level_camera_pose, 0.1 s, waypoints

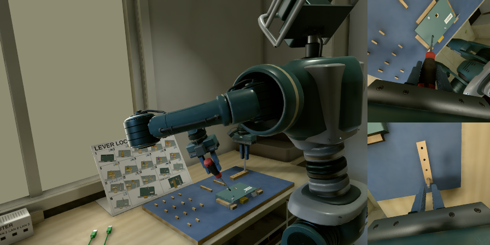R 275 443 1289, 0 100 0, -67 0 74, 16. L 86 367 957, 37 93 -2, 88 -35 -32, 33. Base. Camera 550, -1 19 98, 100 7 0
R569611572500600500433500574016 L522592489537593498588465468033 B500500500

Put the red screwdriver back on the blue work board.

L517599478549586516579464450000
